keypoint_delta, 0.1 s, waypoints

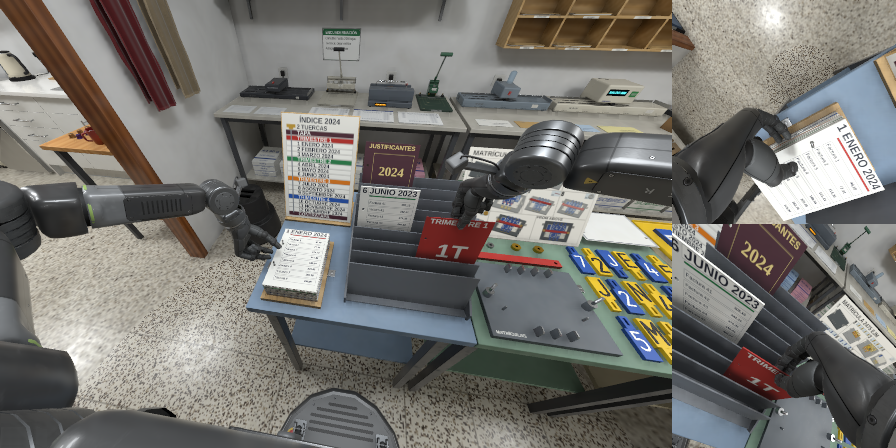R 286 362 366, -1 99 -13, 16 13 98, 0, tips 15 40 124, 24 53 125, 6 53 125, -10 40 65, -21 39 59. L -189 524 413, 75 66 -4, 66 -75 -3, 37, tips 15 -21 124, 24 -71 125, 6 -75 124, -10 -41 62, -22 -40 55. Base. Head 8 45. Camera 601, 0 71 70, 100 0 0

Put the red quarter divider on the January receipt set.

R500458497500501507500500507t502521492i498491496m499491495r500500498l501500497 L484487502497503498503497498t500498500i499499499m500501501r500500502l500500502 B500499500 E498500
